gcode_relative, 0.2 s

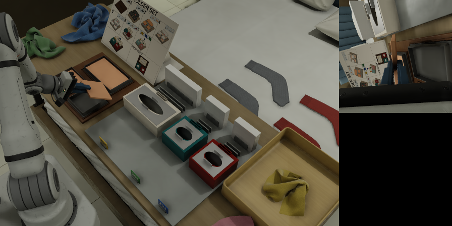R 425 377 137, 81 -13 -58, -56 15 -81, 7. Camera 32 -579 1145, 43 49 -76, 76 -66 0

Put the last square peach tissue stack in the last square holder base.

G91 G1 X-14.5 Y27.6 Z-13.5 A-2.0 B0.3 C7.7 S0.4
